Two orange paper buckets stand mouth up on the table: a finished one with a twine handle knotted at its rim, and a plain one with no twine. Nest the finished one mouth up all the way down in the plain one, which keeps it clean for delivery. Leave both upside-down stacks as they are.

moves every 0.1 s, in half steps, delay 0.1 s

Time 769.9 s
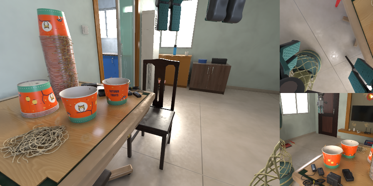C521 R520490308500600500462500593112e606357348

hold
R497502514500502500500
R490504535498506500500
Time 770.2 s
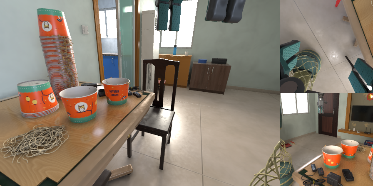C521 R520490308500600500462500593112e606357348

R482508561498508500500
R471512588498512501500
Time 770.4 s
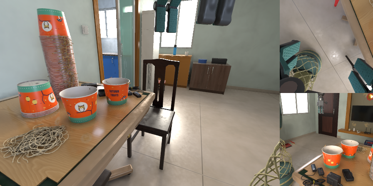C521 R519491313500600499465501594112e605357350

R469514600496514501500
R471514600496514499500
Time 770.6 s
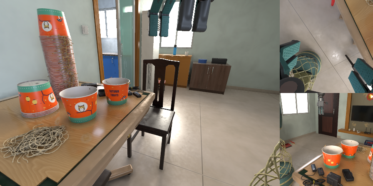C521 R515492324499600498470502595112e603358355

R471514600498516500500
R469514600498516501500
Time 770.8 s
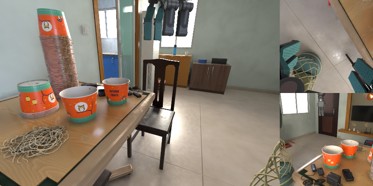C521 R512494335500600496475504597112e600358362

R469514600498514501500
R469514600498514500500
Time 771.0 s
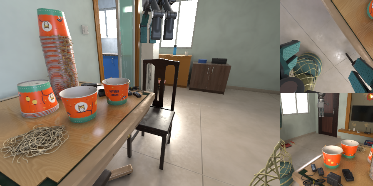C521 R508496346499600495481505598112e598359369

R469514600498516500500
R469514600498516501495
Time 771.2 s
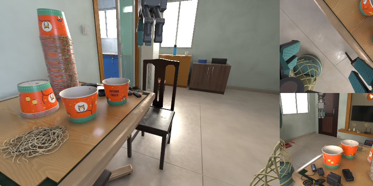C521 R504497358499600493486506599112e595360376

R469514600498514501500
R469514598498514501489
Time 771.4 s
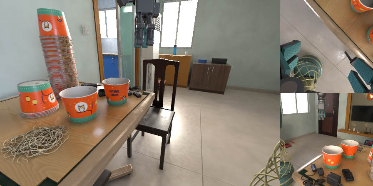C521 R501499369498600492492508599108e593362383

R469514600498514500500
R469514598496514499491
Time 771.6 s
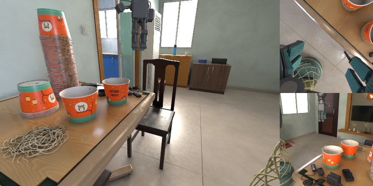C521 R497501380498600491498509600099e590364389

R469514598496516501500
R471514600498516501492
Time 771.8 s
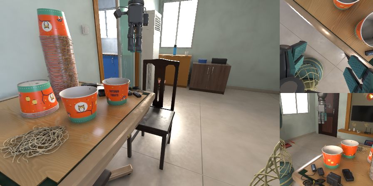C521 R495502388498599490502510599092e588367396

R471512598498514501500
R469514598498514501491
